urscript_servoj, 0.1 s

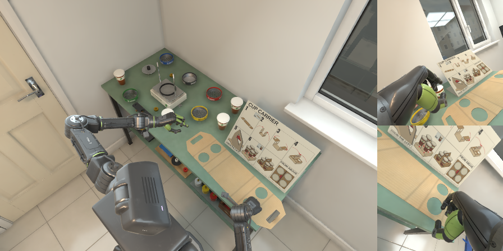R joints 17 33 -38 118 10 -83 49, 439 -170 32, 0 0 -100, 100 -7 0, 17, tips 17 24 107, 17 70 108, 6 44 74, -10 40 66, -21 39 60. L joints 49 87 -76 107 32 22 58, 474 308 201, 45 -56 -70, -70 27 -66, 19, tips 18 -31 115, 17 -76 129, 5 -54 107, -11 -41 92, -22 -36 75. Torso joints 432. Base. Camera -12 -273 1266, 40 43 -81, 71 -70 -3
servoj([0.2946, 0.5793, -0.6568, 2.0633, 0.1771, -1.4534, 0.8563]) # right
rq_move(209) # right
set_thumb([0.017, 0.024, 0.107]) # right
set_index([0.017, 0.070, 0.108]) # right
set_middle([0.006, 0.044, 0.074]) # right
set_ring([-0.010, 0.040, 0.066]) # right
set_little([-0.021, 0.039, 0.060]) # right
servoj([0.8513, 1.5234, -1.3201, 1.8678, 0.5659, 0.3855, 1.0135]) # left
rq_move(203) # left
set_thumb([0.018, -0.031, 0.115]) # left
set_index([0.017, -0.076, 0.129]) # left
set_middle([0.005, -0.054, 0.107]) # left
set_ring([-0.011, -0.041, 0.092]) # left
set_little([-0.022, -0.036, 0.075]) # left
set_torso([0.432])
set_base([0.000, 0.000, 0.0000])

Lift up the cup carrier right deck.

set_middle([0.006, 0.044, 0.073]) # right
rq_move(0) # left
set_thumb([0.015, 0.011, 0.123]) # left
set_index([0.020, -0.106, 0.124]) # left
set_middle([0.005, -0.100, 0.125]) # left
set_ring([-0.013, -0.105, 0.122]) # left
set_little([-0.029, -0.102, 0.104]) # left
set_base([0.000, 0.000, -0.0001])
